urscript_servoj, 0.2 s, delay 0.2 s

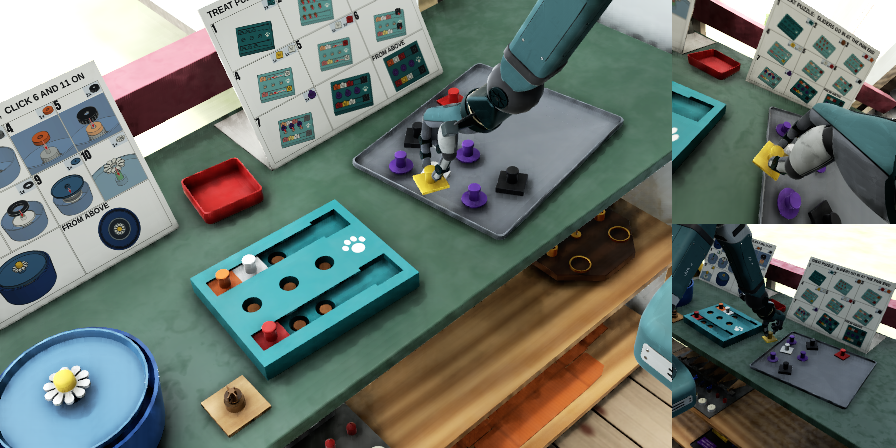R joints -8 35 119 -13 24, 597 106 908, 5 25 -97, 98 -18 0, 7, tips 15 32 124, 15 64 125, 6 44 68. Torso joints 663. Camera -222 764 1785, 63 -36 -68, -57 -82 -9
servoj([-0.1456, 0.6049, 2.0696, -0.2252, 0.4144])
rq_move(236)
set_thumb([0.015, 0.032, 0.124])
set_index([0.015, 0.064, 0.125])
set_middle([0.006, 0.044, 0.068])
set_torso([0.663])

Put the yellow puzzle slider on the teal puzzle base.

servoj([-0.3335, 0.5787, 2.1289, -0.2603, 0.4245])
rq_move(255)
set_thumb([0.015, 0.035, 0.123])
set_index([0.015, 0.060, 0.124])
set_middle([0.006, 0.044, 0.069])
